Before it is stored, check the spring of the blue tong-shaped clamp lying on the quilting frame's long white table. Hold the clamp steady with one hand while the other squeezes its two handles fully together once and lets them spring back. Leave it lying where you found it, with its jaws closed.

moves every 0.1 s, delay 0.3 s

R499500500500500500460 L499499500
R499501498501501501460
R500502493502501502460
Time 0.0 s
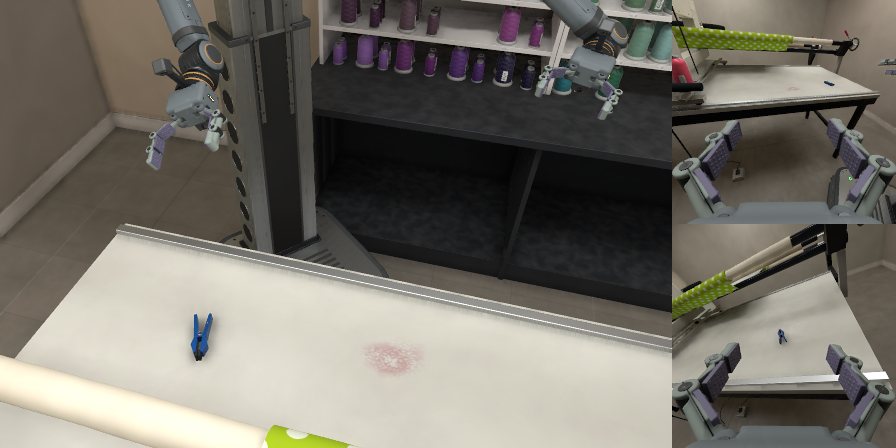C543 R436635434498524403409541511106e408562536 L608633472447515417415491552106e578572537

R502505485504502505500
R504508475506503508465
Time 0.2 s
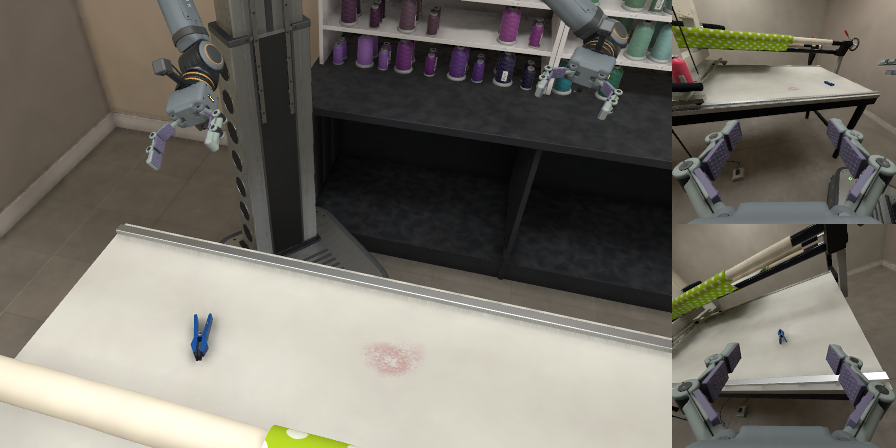C543 R436635434498524403409540512105e408562536 L608633472447515417415491552106e578572536

R506510466510503511500
R508511459513502513500
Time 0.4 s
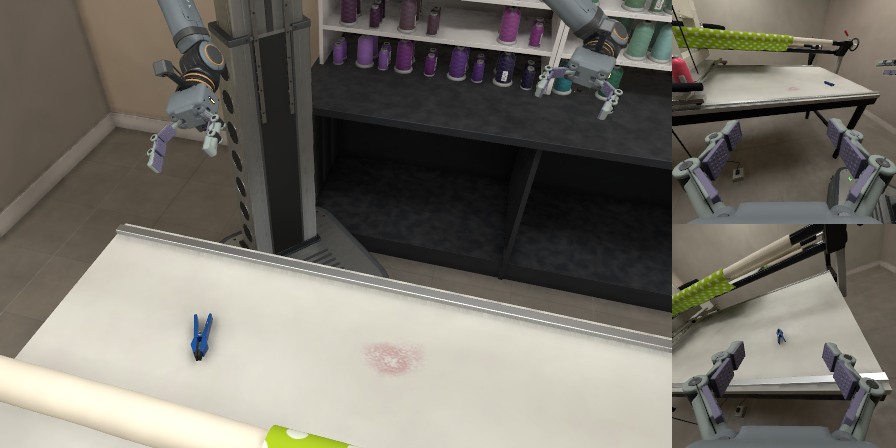C543 R437636430496527404408536514080e408563535 L608633472447515417415491552106e578572536

R510511456515499513500
R511511454516496512500
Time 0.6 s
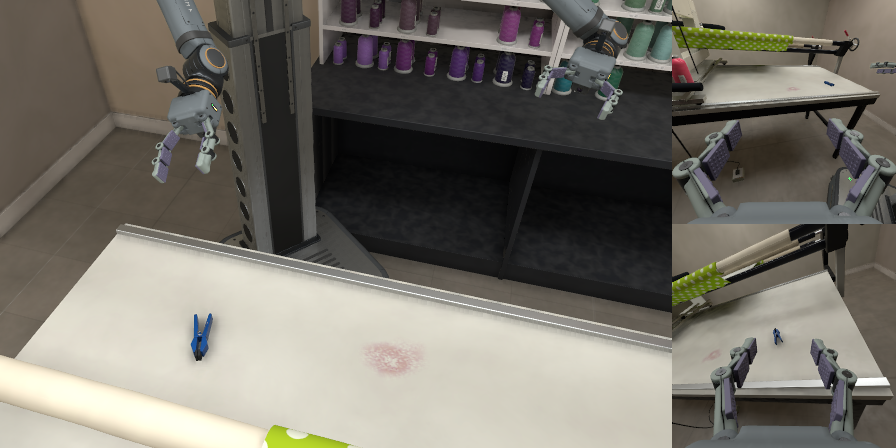C543 R438638424492532406406529518064e409567531 L608633472447515417415491552106e578572536

R511511454517493511500
R511510455516491510500
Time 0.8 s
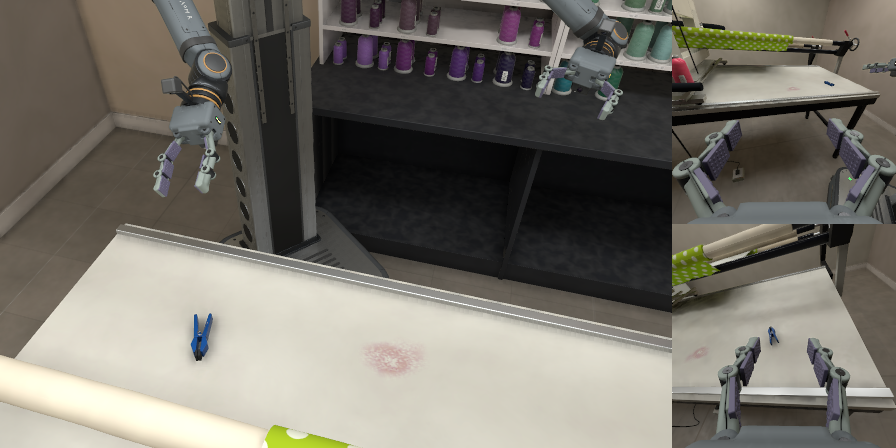C543 R440640417489538408404521520064e409572525 L608633472447515417415491552106e578572536

R511511456515488508500
R511512455514485506500
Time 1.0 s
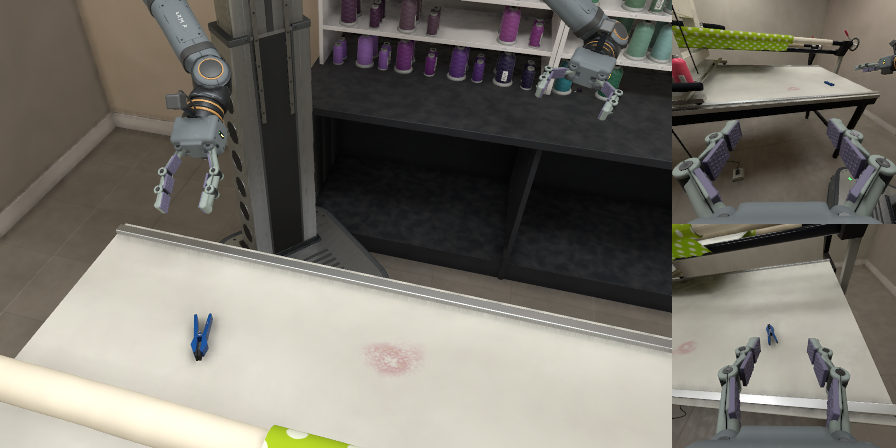C543 R442642409490546412402513518064e407576517 L608633472447515417415491552106e578572536

R510515455511485505500
R509519456508486503500
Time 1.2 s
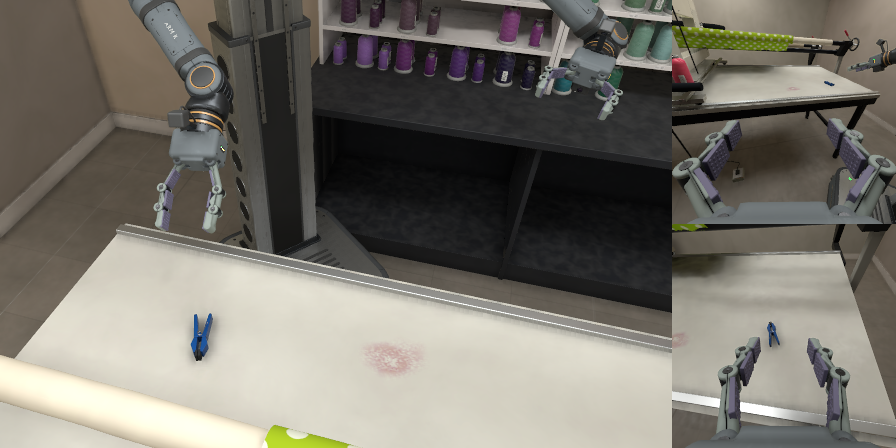C543 R444644400493554416401505512064e405580508 L608633472447515417415491552106e578572536

R507521464505490501500
R505521475
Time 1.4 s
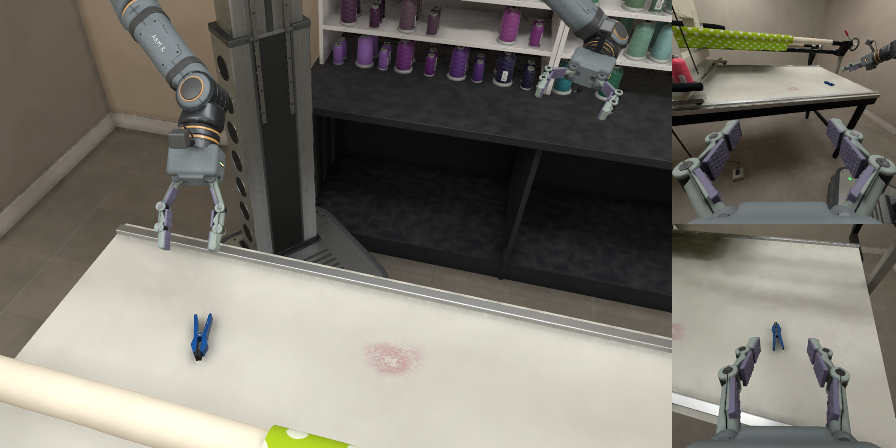C543 R446647392499560420400501503064e403582498 L608633472447515417415491552106e578572536

R502516487501498500500
R500510496
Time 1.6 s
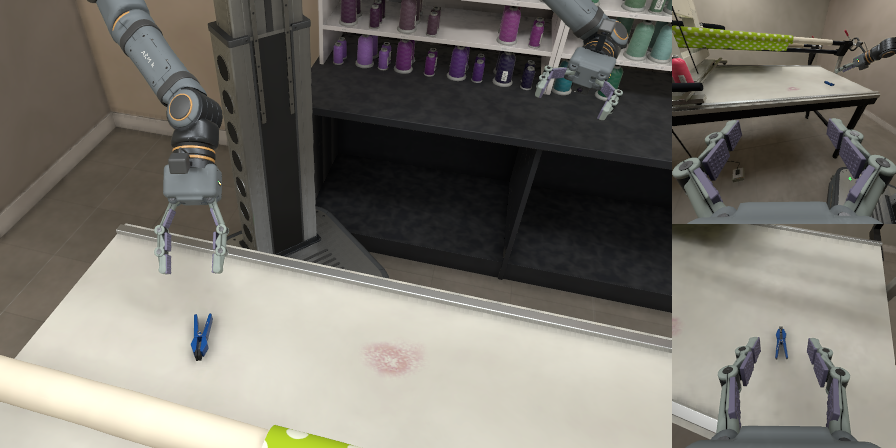C543 R448651384504563422400500495064e403583490 L608633472447515417415491552106e578572536

hold
hold
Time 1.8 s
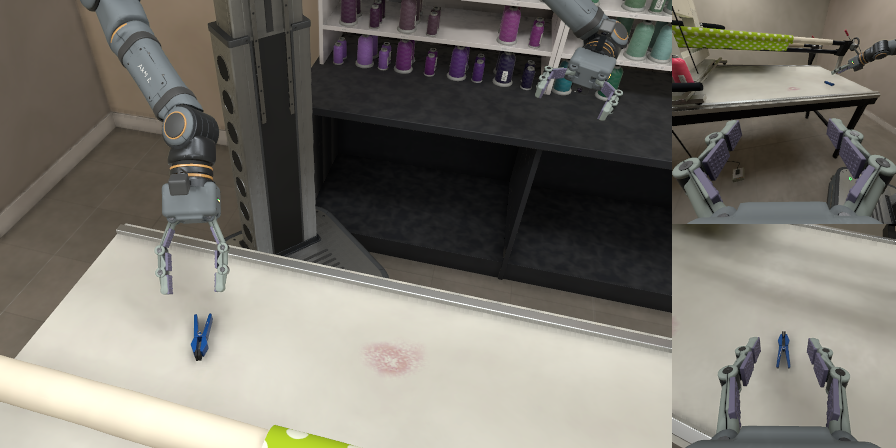C543 R448654380505563423400500494064e406585487 L608633472447515417415491552106e578572536

hold
hold
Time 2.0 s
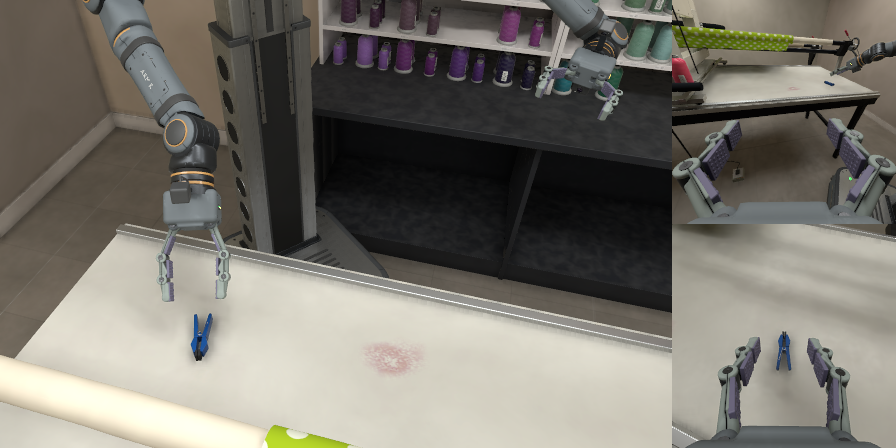C543 R448655380505564423400500493064e406585487 L608633472447515417415491552106e578572536

hold
hold
hold
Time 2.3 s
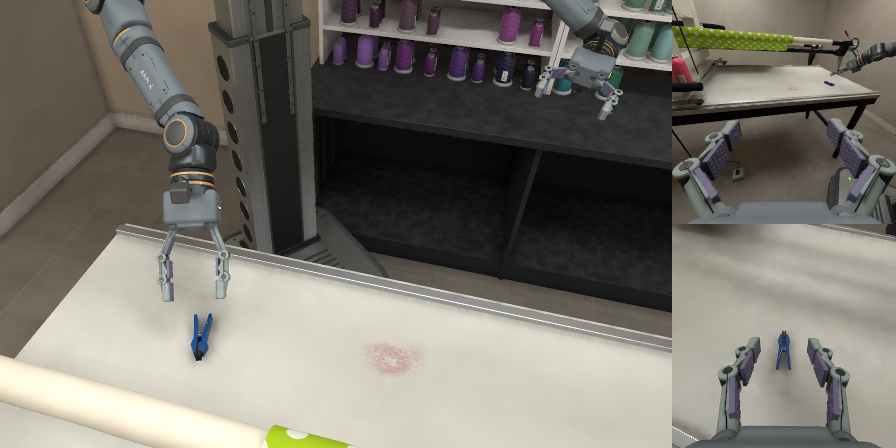C543 R448655380505564423400500493064e406585487 L608633472447515417415491552106e578572536

R499499501
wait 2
R499505498
R500513495
R500525490
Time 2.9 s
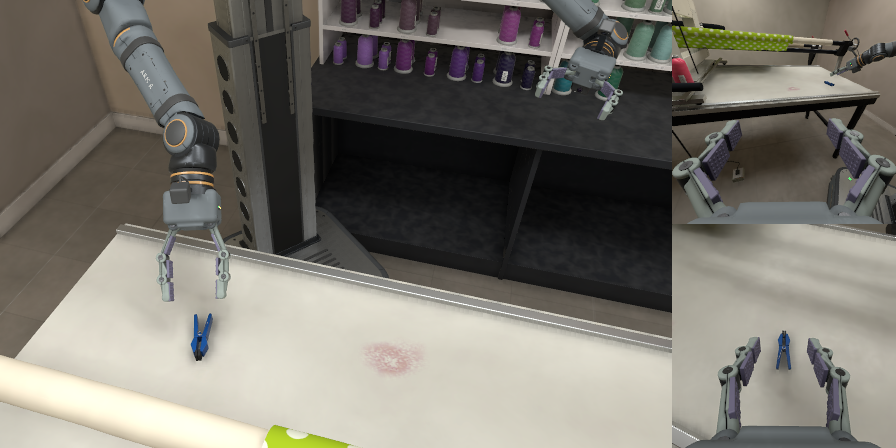C543 R448655380505564423400500494064e406585487 L608633472447515417415491552106e578572536

R500534488
R500533489
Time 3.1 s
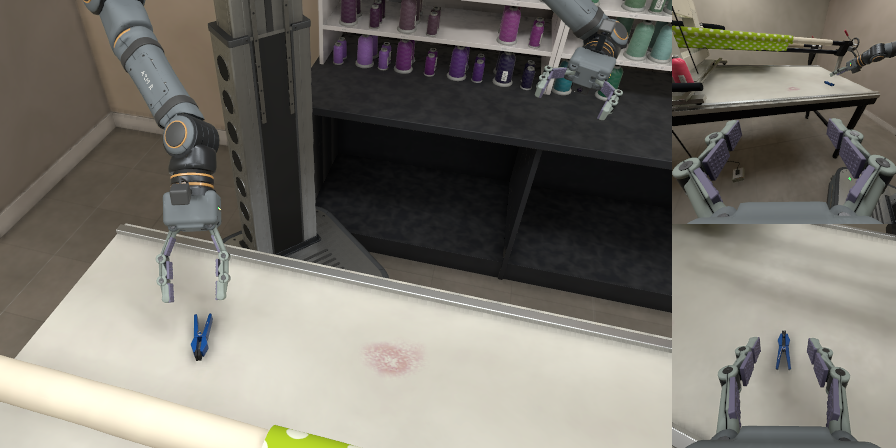C543 R448657379505563423400500493064e407585486 L608633472447515417415491552106e578572536

R500526492
R500515497
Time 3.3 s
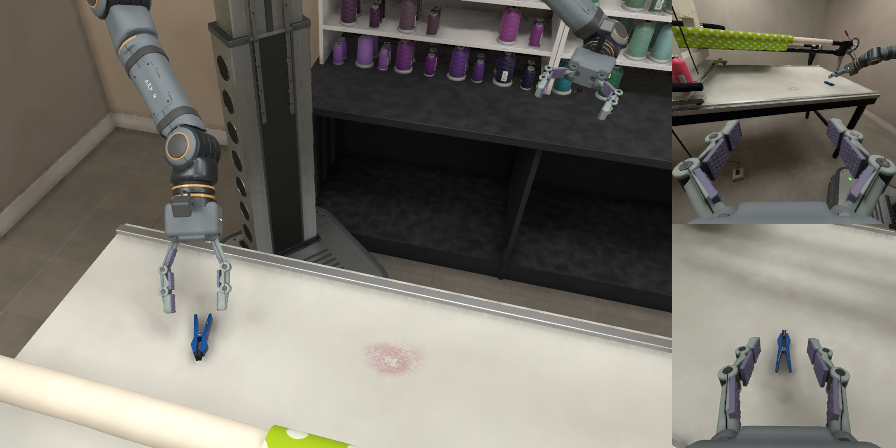C543 R448663377505563423400500494064e411587483 L608633472447515417415491552106e578572536

R499507499
hold
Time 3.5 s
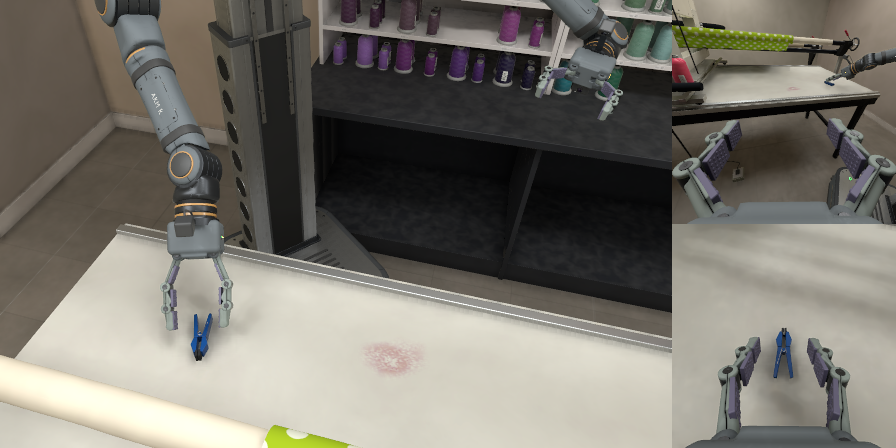C543 R448669375505563423400500494064e415588480 L608633472447515417415491552106e578572536

hold
hold
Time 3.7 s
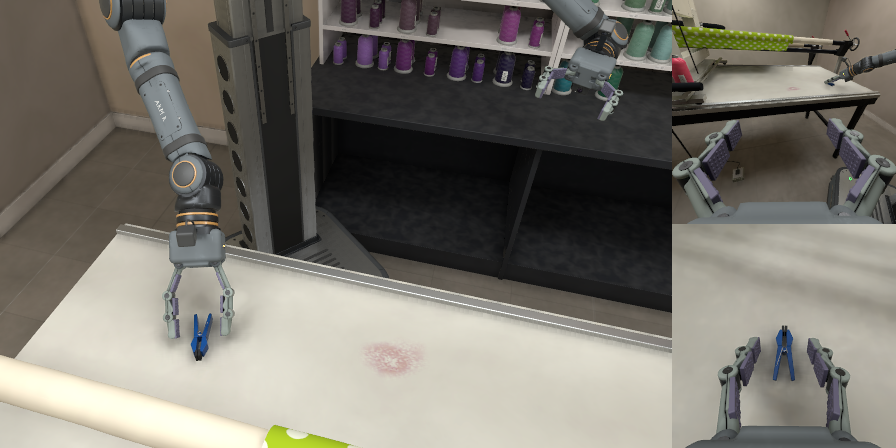C543 R448671375505563423400500494064e416588479 L608633472447515417415491552106e578572536

R500500501500500500460
R500499501500500500460
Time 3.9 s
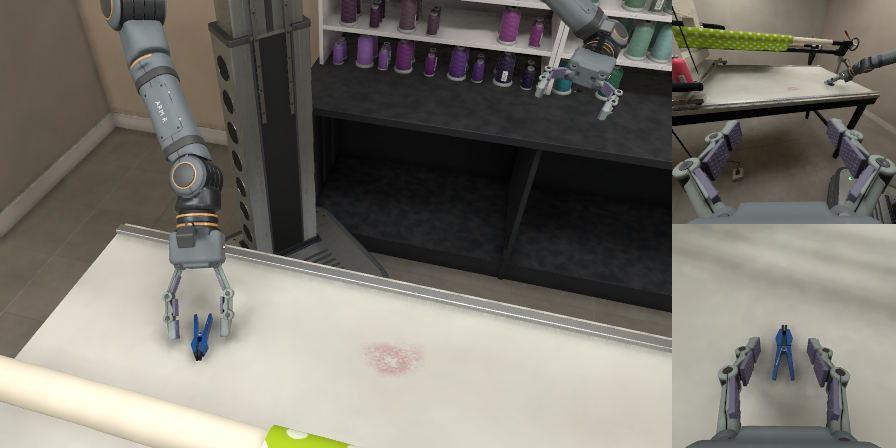C543 R448671375505564423400500494064e416588479 L608633472447515417415491552106e578572536

R500499501500500500460
R499499500500500500460
R499500500500500500469
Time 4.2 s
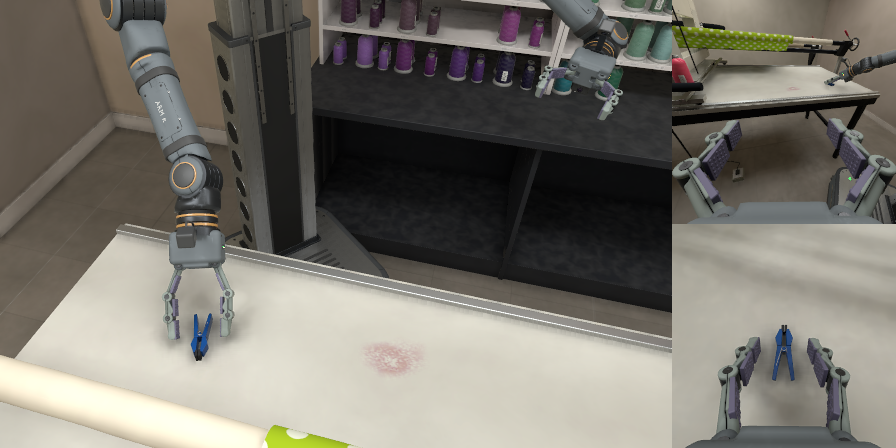C543 R448671375505564423400500493063e416589479 L608633472447515417415491552106e578572536

hold
R499499501
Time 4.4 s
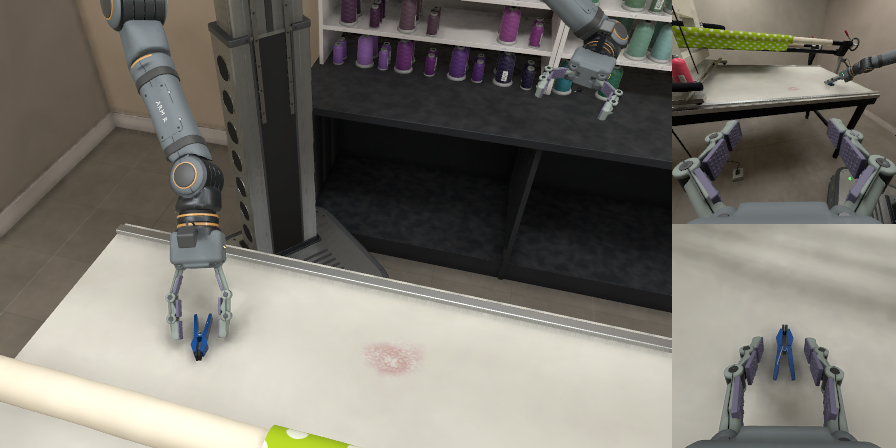C543 R449671375505564423400500493043e416589479 L608633472447515417415491552106e578572536

hold
hold
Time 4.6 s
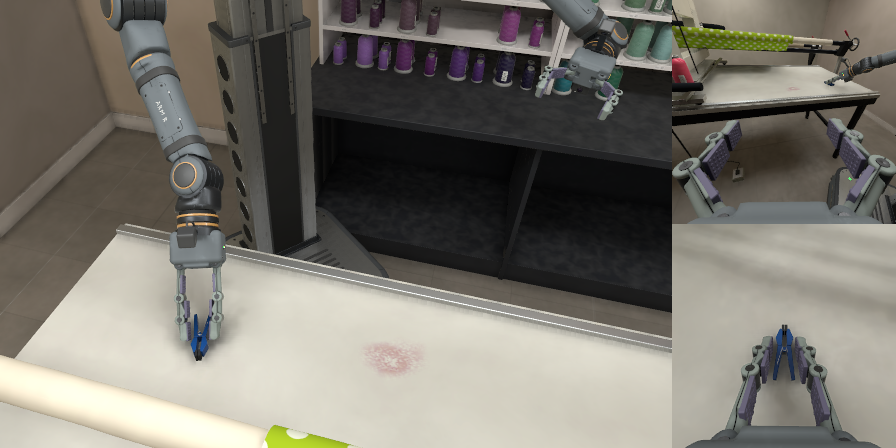C543 R449671375505564423400500493021e416589479 L608633472447515417415491552106e578572536

hold
R500493500 L497498499500501499460
R502485501 L494498496499502498460
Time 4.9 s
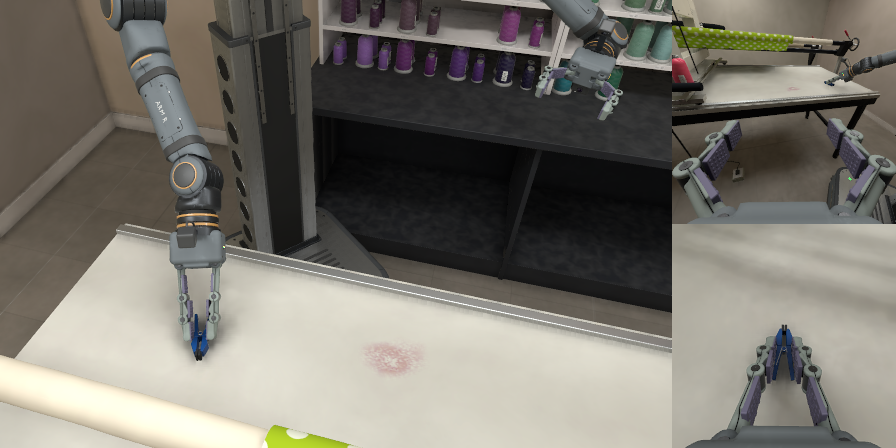C543 R448671375505564423400500494021e416589479 L608633472447515417415491552106e578572536

R507471502500502498500 L490498491498504497460
R514462505501503495500 L486498486497505495460
R524460507503506490500 L481497480496507494463
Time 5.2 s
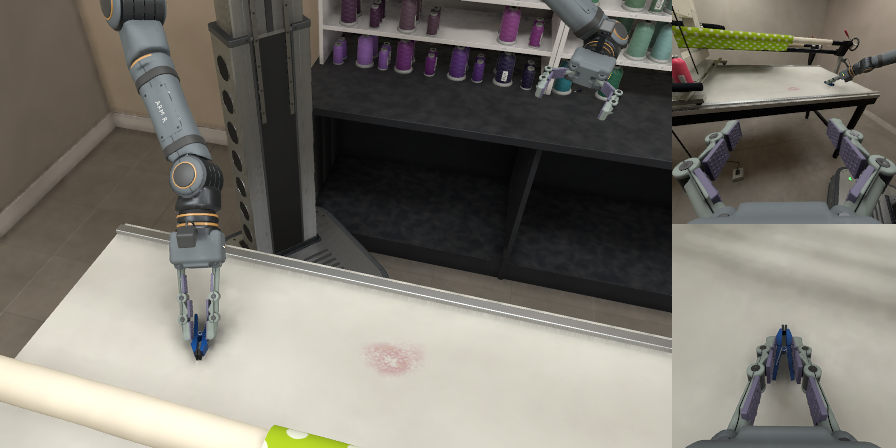C543 R449669375505564423400500493021e415588480 L607633471446516417416492553103e578572537

R532464508504509486500 L477498476496509492500
R534472509505511483500 L476497473495510491500
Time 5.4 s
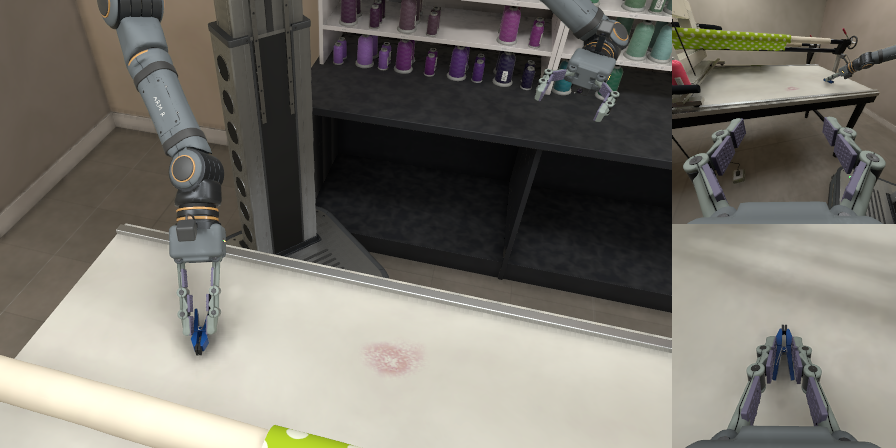C543 R450664375505564423400501495021e413588482 L606633470445515418417494555086e577573535

R532479508506511482500 L475497472495510491500
R530485508507511481500 L474496472495510490500
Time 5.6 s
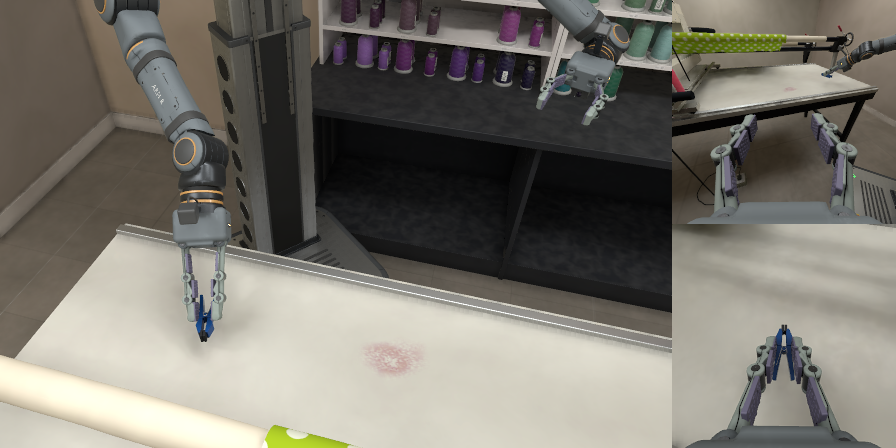C543 R456655377506565425401510501020e413588484 L601633465440516421420500560056e575574534

R530487508507510481500 L472496472495510490500
R530489508507510481500 L472496472495510490500
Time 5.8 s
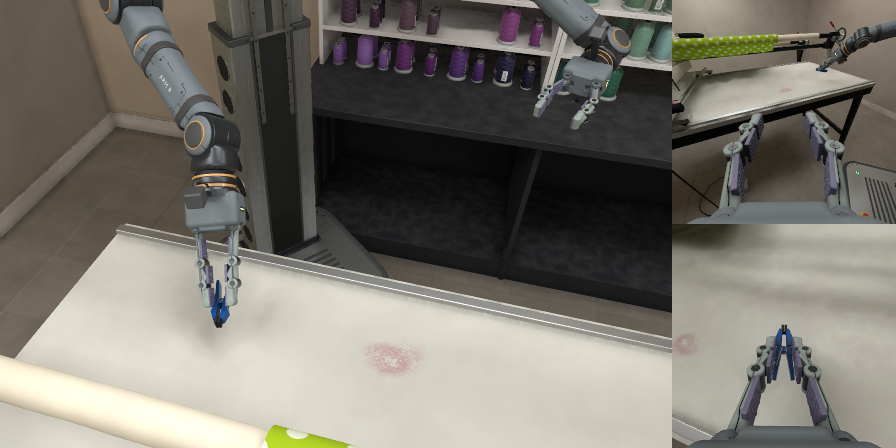C543 R461652378508567426402519506020e416588486 L598632461437517424424505564056e574574532

R530490509507510481500 L472496472495510490500
R530491508507510481500 L471496471494510489500
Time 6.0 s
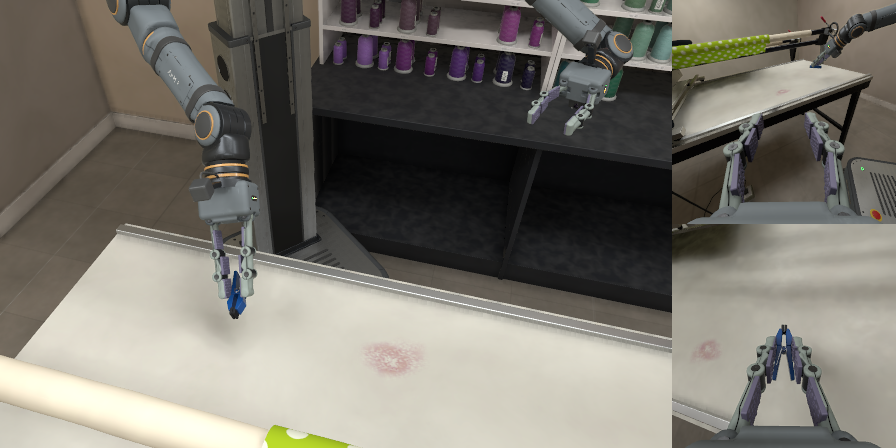C543 R467650379511569428406529514020e418589486 L593632455434518428428512569056e572576530

R531492508508509481500 L471495470494510489500
R531493508508509481500 L470496471495510489500
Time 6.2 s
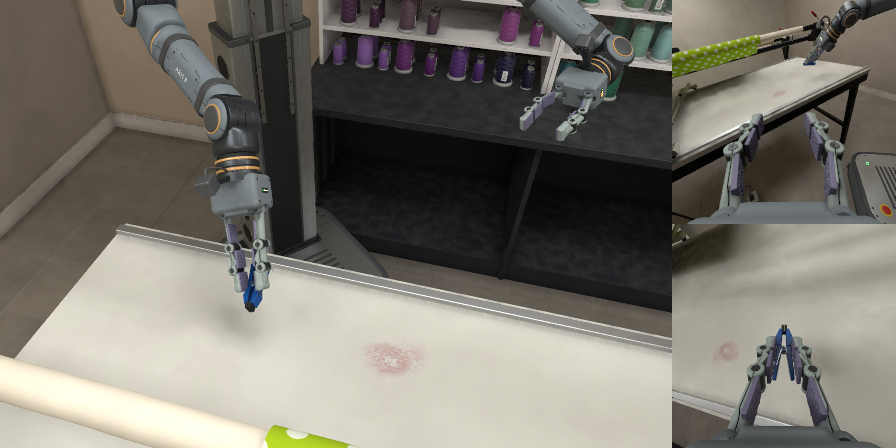C543 R472648381514570431411540522020e421590487 L588632450430520431434518573056e570576527

R531493509509509481500 L470495472495509490500
R531493509509508481500 L469495473495509489500
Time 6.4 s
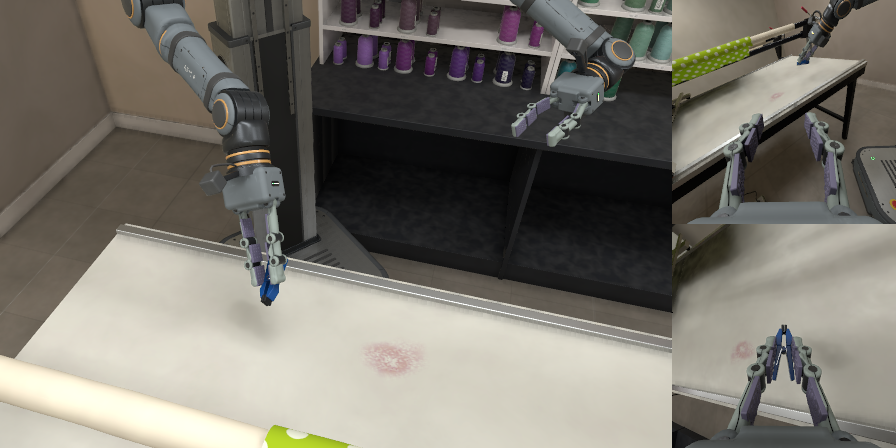C543 R478646382518572433418549529020e424590488 L583631445427523435440526576056e568577524

R531493509509508481500 L469494473495509489500
R532494510509507481500 L470494473495509489500
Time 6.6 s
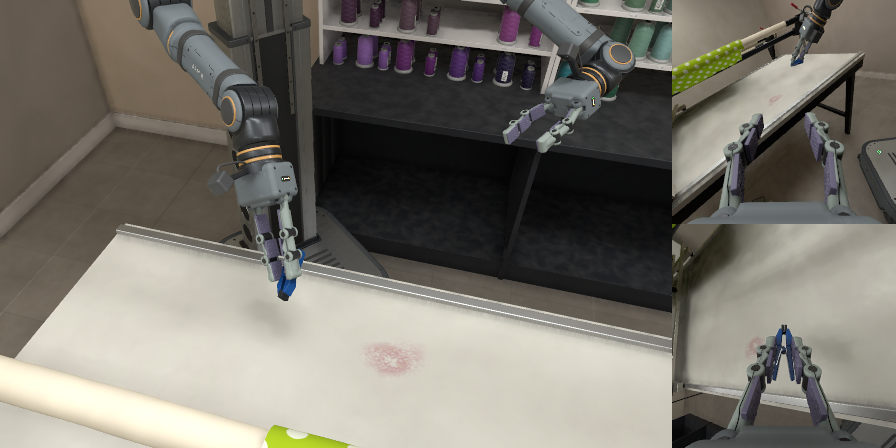C543 R485645384524573436428558539020e427591488 L576630438425526440449533579056e566578521

R532495509509507481500 L470494473495509489500
R532495509510506481500 L471493474495509489500
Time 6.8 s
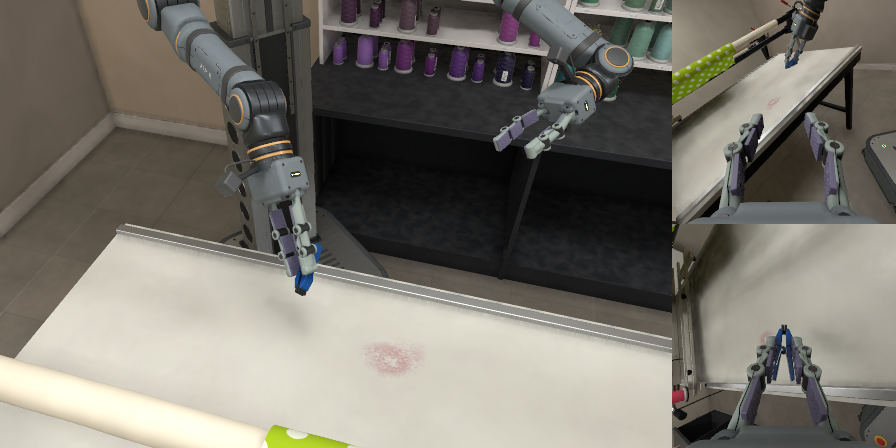C543 R490644385528573438435562544020e430591488 L572630434423529442454538580056e563578518

R532496509510506481500 L471493475495509489500
R532496510511506481500 L472492475495509489500
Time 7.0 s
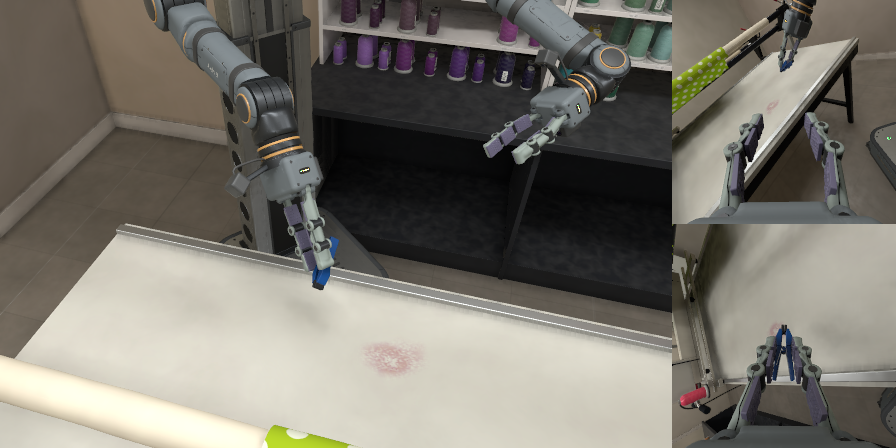C543 R496643387534573440445567551020e433591488 L566629429422532446461543581056e560578515

R532495509510506481500 L471491475494509488500
R532495509511505481500 L471492474494508488500
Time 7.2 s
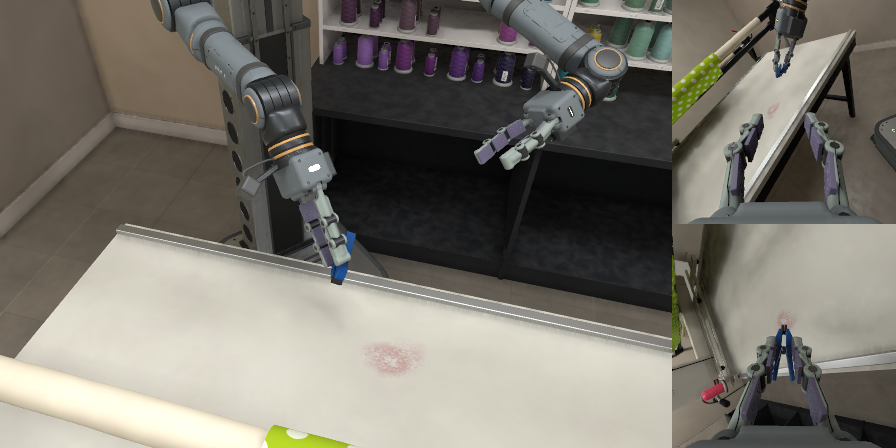C543 R502642388540572443456569557021e435591488 L561628424422536449469548582056e557578511

R531496510511504481500 L471493474494507489500
R531495509510503481500 L472495476495506490500
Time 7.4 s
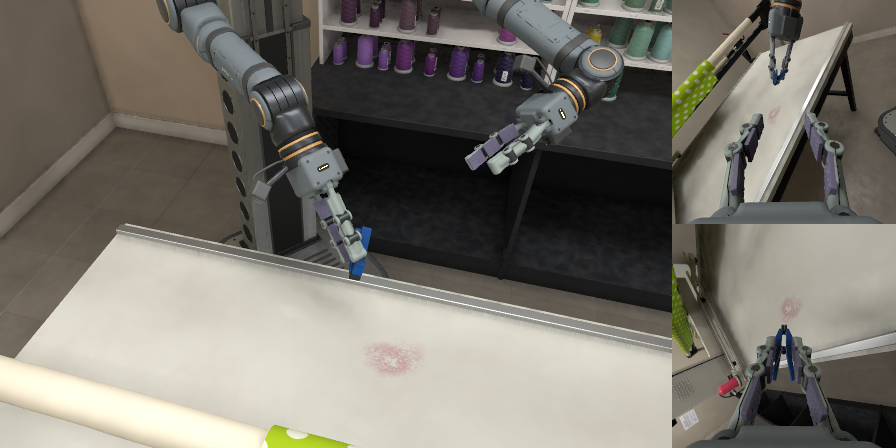C543 R508642390546570446467570563021e438591488 L556627419421540453478553582056e555578508

R529496509510503482500 L474498480496505492500
R524496507508503486500 L479501485498503495500
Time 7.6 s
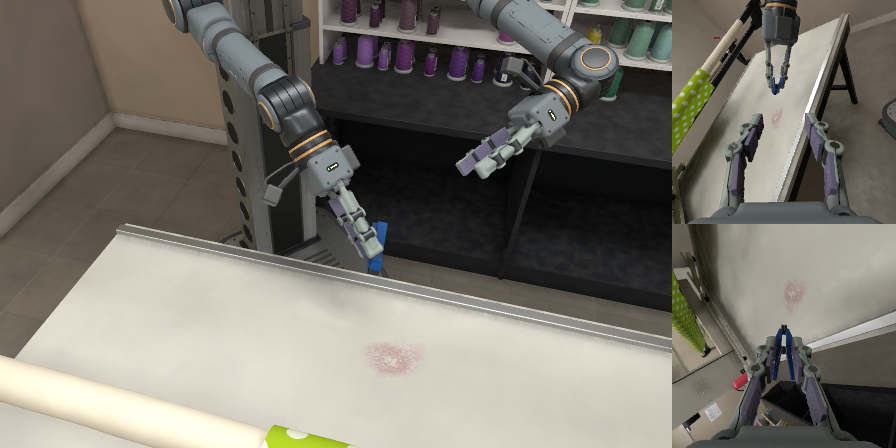C543 R515641391555567450480568570021e440591488 L550625413423545455488559580056e551577504

R518497506506502489500 L485503491
R511498504 L491502496500501499500
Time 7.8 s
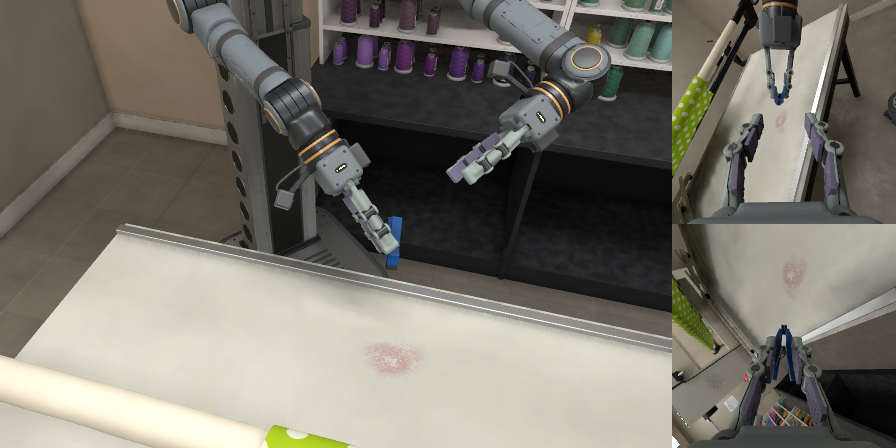C543 R520641393560564452487567573021e442591487 L546625410423548457493561579056e548576501

R505499503502500497500 L495501499
hold
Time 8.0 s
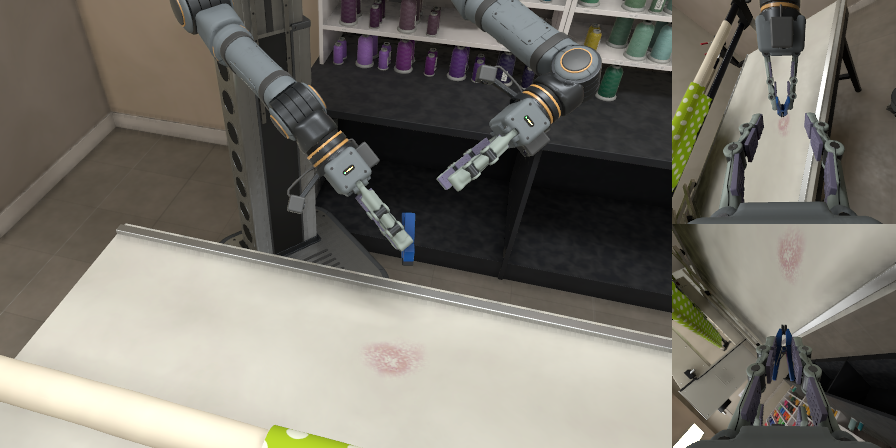C543 R524640394564561454494564577021e444591487 L542625407424549458496562578056e547575499

hold
hold
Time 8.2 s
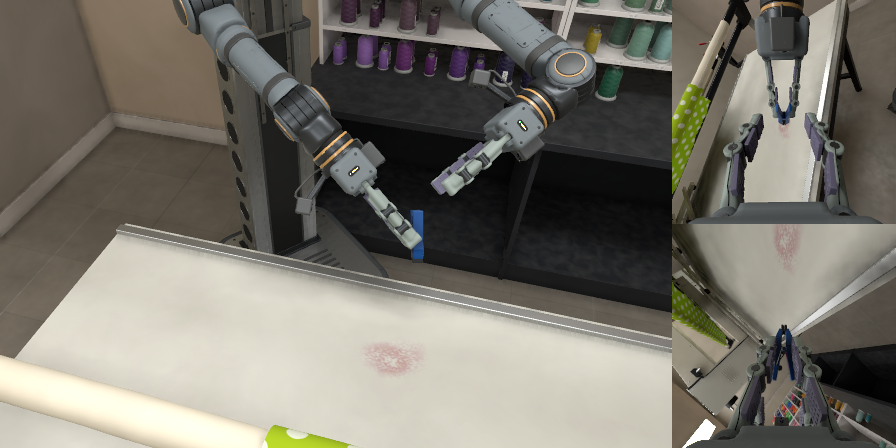C543 R526640394566560455497562578021e444591487 L541626406424550458497562579056e547575499

hold
hold
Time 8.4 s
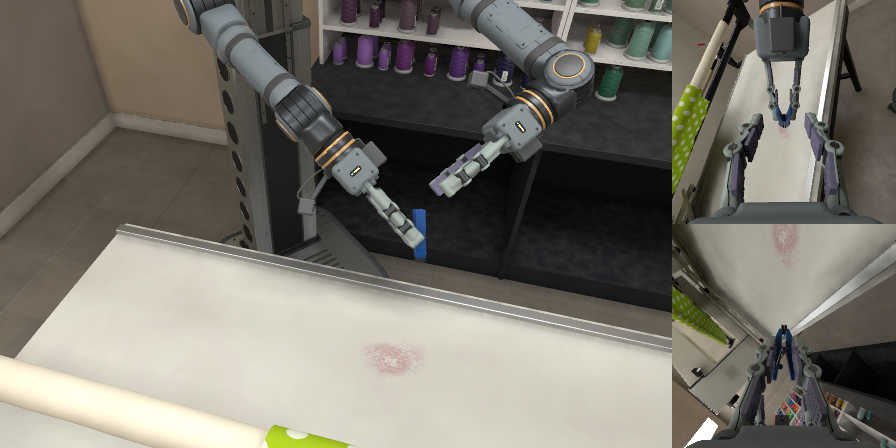C543 R526640394567560456497562579021e444591487 L540626406424550458497562579056e547575499

L500498503
hold
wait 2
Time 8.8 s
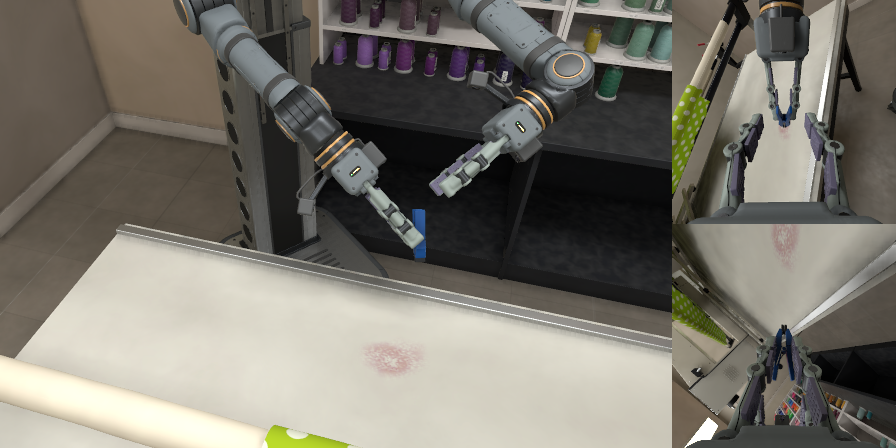C543 R526640394567560456497562579021e444591487 L540626406424550458497562579056e547575499

hold
L495501499
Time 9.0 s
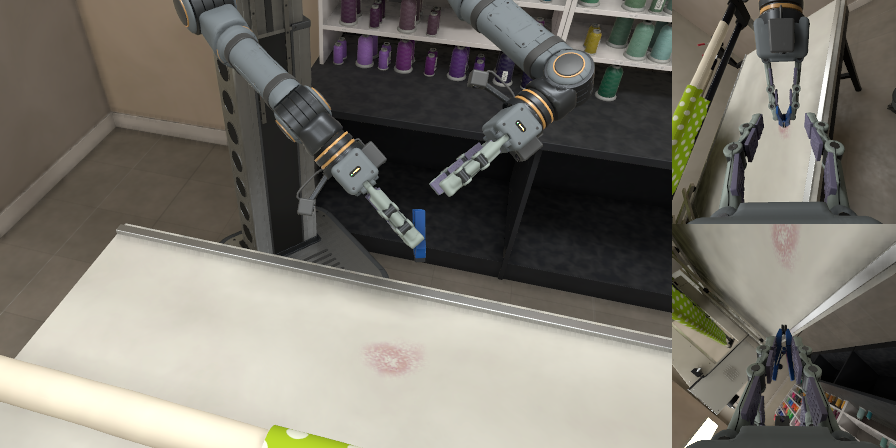C543 R526640394567560456497562579021e444591487 L540626406424550458497562578056e547575499

L491505496
L484509492
L481512489
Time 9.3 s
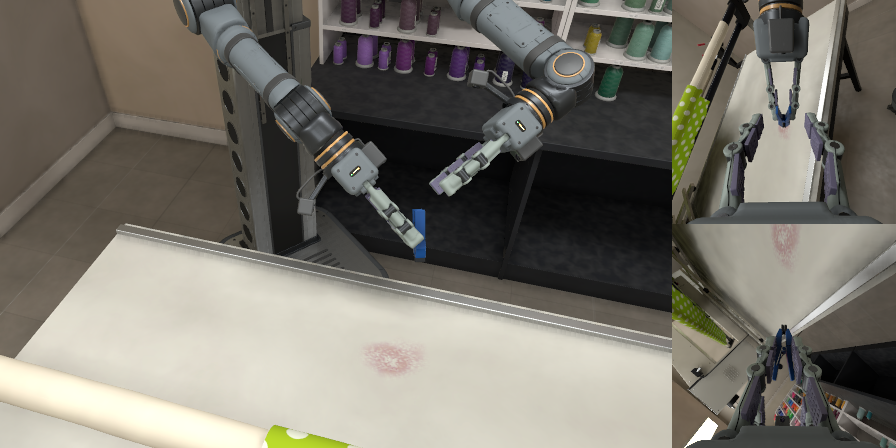C543 R526640394567560456497562579021e444591487 L540626406424550458497562579056e546575499

L481511490
L486508493500500500500
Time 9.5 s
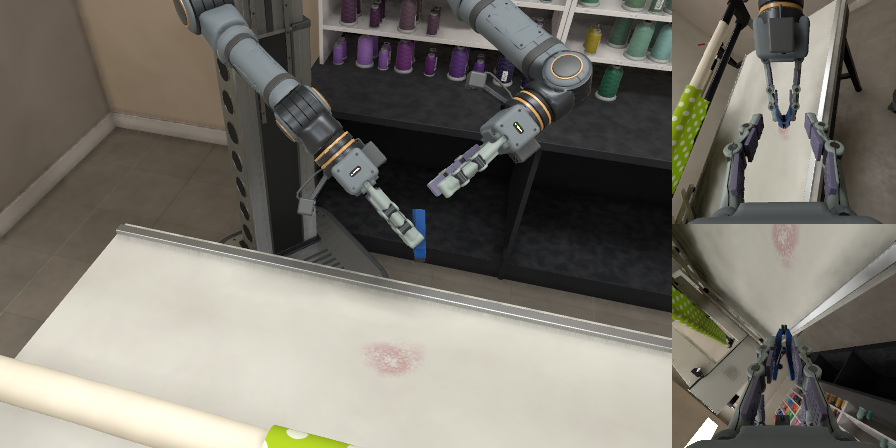C543 R526640394567560455497562579021e444591487 L539627405424549458497562578056e546574497

L492503498
hold
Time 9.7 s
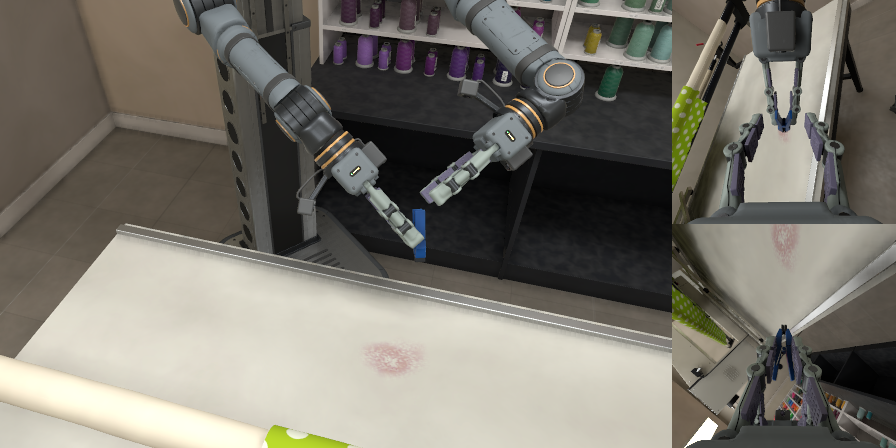C543 R526640394567560455497562579021e444591487 L535630403424549458497562578056e545572495

L499499502
hold
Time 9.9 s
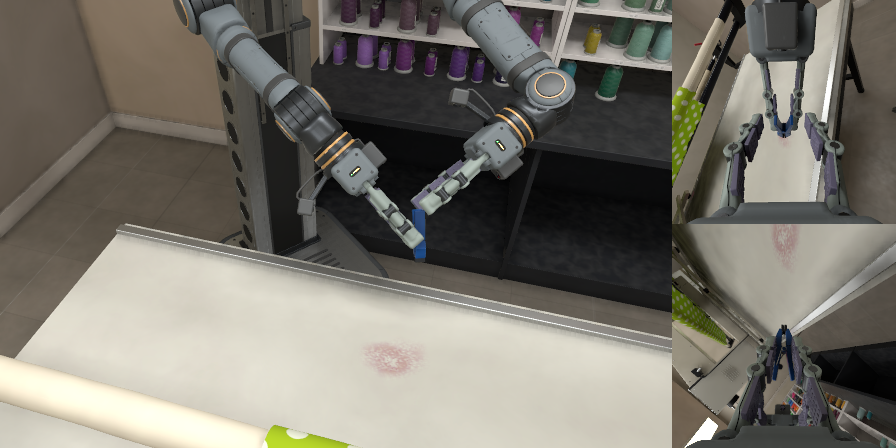C543 R526640394567560456497562579021e444591487 L533632401424549458497562579056e545571493

hold
L500498501500500500460
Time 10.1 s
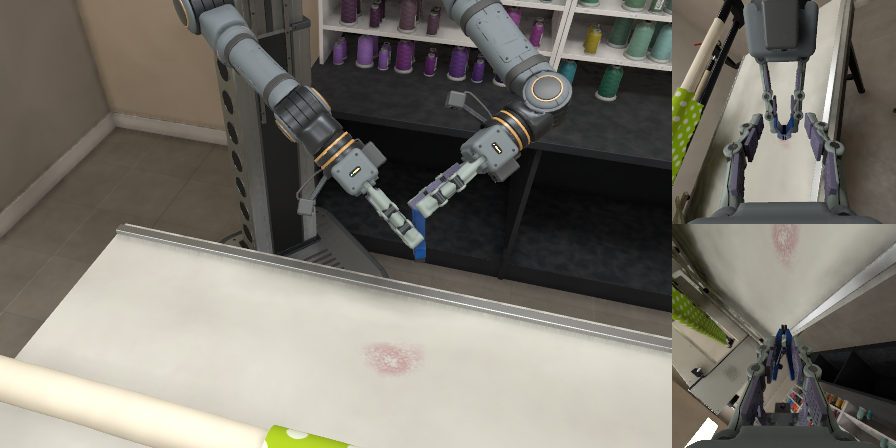C543 R526640394567560456497562579021e444591487 L532632401424549458497562579056e545571493

L500498501500500500460
L499498502500500500460
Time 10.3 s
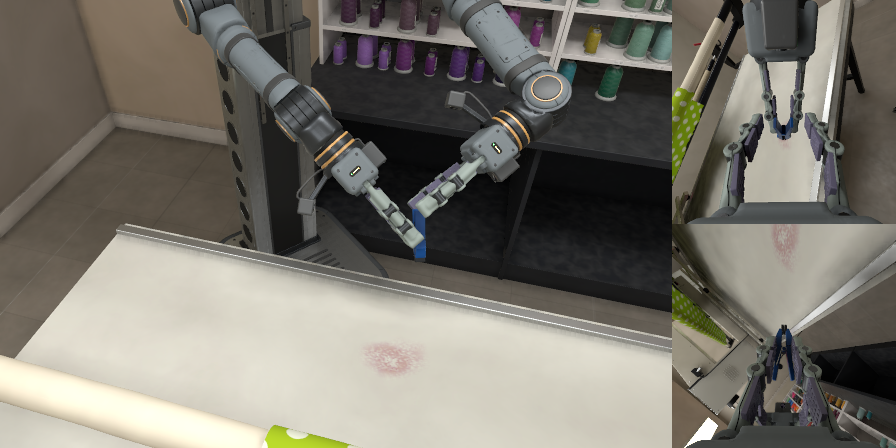C543 R526640394567560455497562579021e444591487 L532632401424549458497562579056e545571493

L499499502499500500460
L499499502499500500460
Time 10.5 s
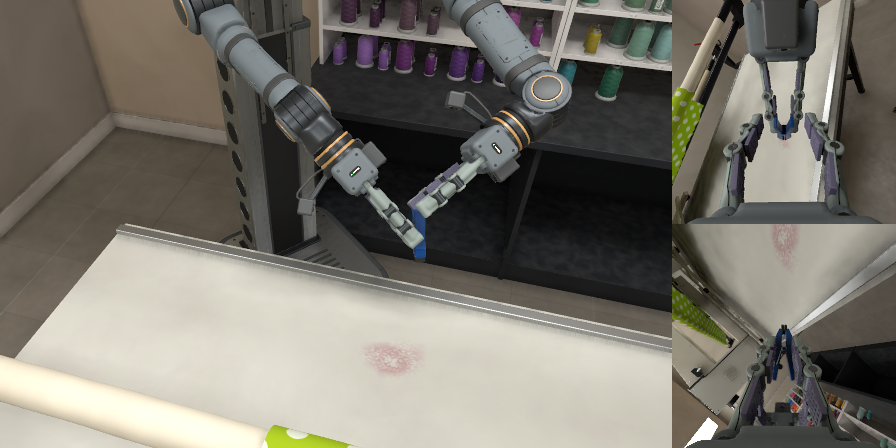C543 R526640394567560456497562579021e444591487 L532632401424549458497562579054e545571493

L500499501500500500468
hold
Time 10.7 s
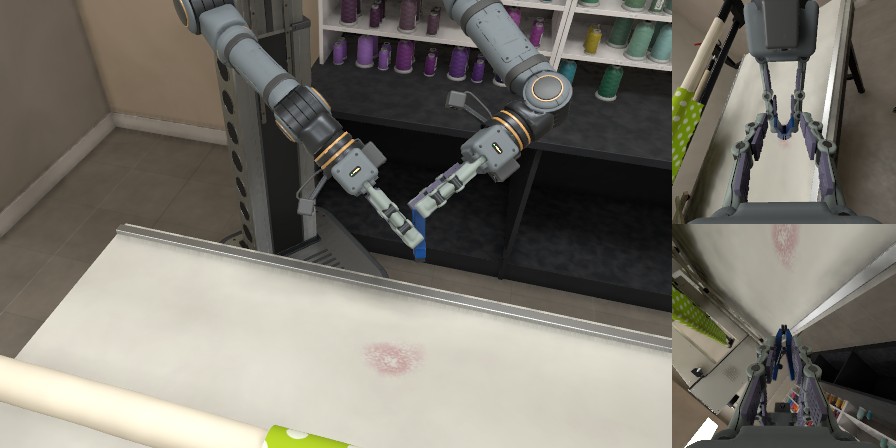C543 R526640394567560456497562579021e444591487 L532632401424549458497562578027e545571493

hold
hold
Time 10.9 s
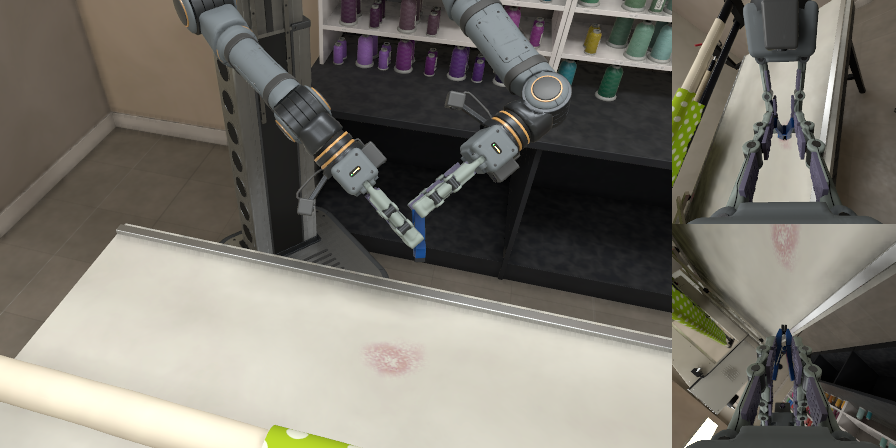C543 R526640394567560456497562579021e444591487 L532632401423549458497562578020e545571493

L499498502
hold
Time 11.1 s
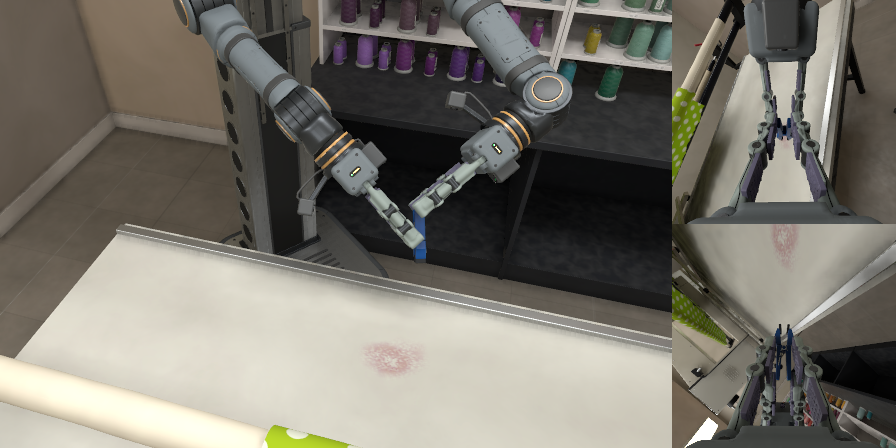C543 R526640394567560456497561579023e444591487 L532632401423549458497562578012e546570493

hold
hold
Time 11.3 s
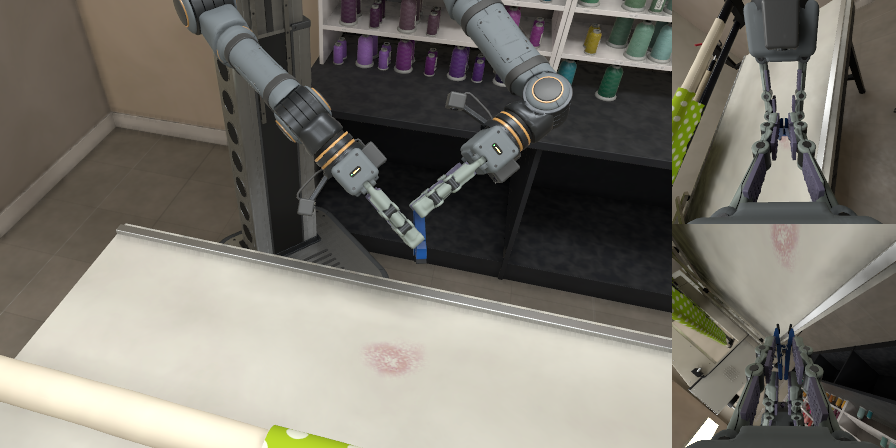C543 R526640394567560456497561579023e444591487 L532632401423549458497562578011e545570493

L500499502500500500540
L500499502500500500540
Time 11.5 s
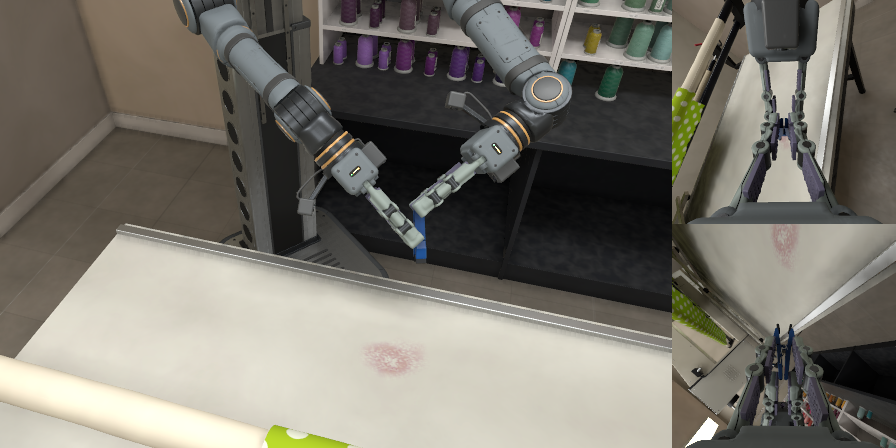C543 R526640394567560456497562579023e444591487 L532632401424549458497562578011e545571493

L500498502500500500540
L500498502500500500533
hold
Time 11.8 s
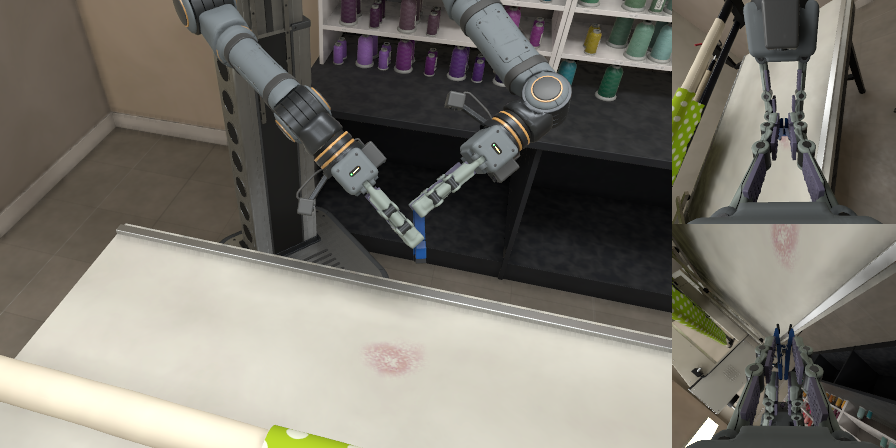C543 R526640394567560456497562579023e444591487 L532632401423549458497562578011e545570493

hold
hold
